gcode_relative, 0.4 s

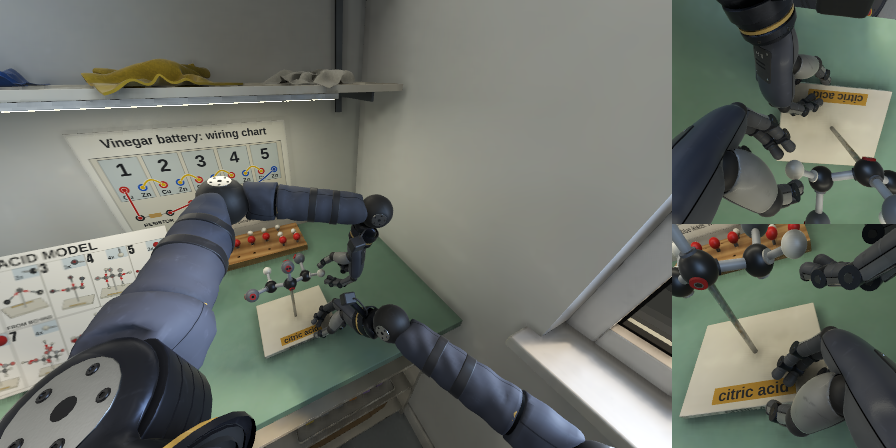R 368 288 36, -55 50 -67, 75 64 -14, 21, tips 15 29 125, 23 65 126, 6 65 125, -10 40 66, -22 39 59. L 448 320 154, -27 80 -54, -4 55 83, 30, tips 15 -24 124, 24 -69 125, 6 -70 126, -10 -41 62, -22 -39 56. Base. Head 36 34. Camera 119 50 591, 68 49 -55, 58 -81 0

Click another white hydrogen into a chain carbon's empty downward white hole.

T1 G91 G1 X0.0 Y0.0 Z0.0 A0.0 B0.0 C0.0 S29.6
T2 G91 G1 X17.8 Y-5.8 Z12.7 A-1.5 B-6.2 C7.0 S32.6
T2 M100 (thumb) 0.0 2.1 0.0
T2 M100 (index) -0.9 -1.1 -0.2
T2 M100 (middle) 0.0 -0.9 0.0
T2 M100 (ring) 0.0 -0.1 2.4
T2 M100 (little) 0.6 0.2 2.9
